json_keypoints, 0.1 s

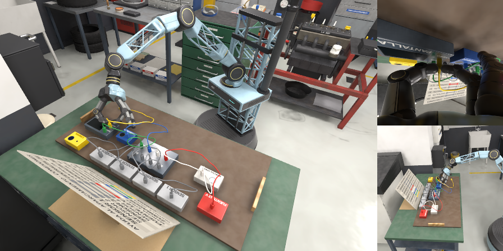R 965 149 65, 41 61 -67, -81 59 4, 4, tips 0 -16 158, 30 95 176, 0 11 160, -30 95 176. Base. Camera 1082 889 704, -44 -58 -68, -83 56 5
{"arm": {"points": [915.6, 75.3, 145.5, 975.0, 141.7, 64.2, 955.2, 156.0, 65.2], "thumb": [0.0, -16.3, 158.2], "index": [30.3, 94.5, 176.0], "middle": [0.0, 11.4, 160.4], "ring": [-30.3, 94.7, 176.0]}, "base": [0.0, 0.0, 0.000]}

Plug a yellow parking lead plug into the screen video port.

{"arm": {"points": [916.3, 77.5, 143.8, 973.1, 145.2, 62.0, 956.9, 156.9, 63.0], "thumb": [0.0, -10.3, 155.2], "index": [30.3, 94.6, 175.9], "middle": [0.0, 1.4, 155.3], "ring": [-30.3, 94.8, 175.9]}, "base": [0.1, 0.0, 0.000]}
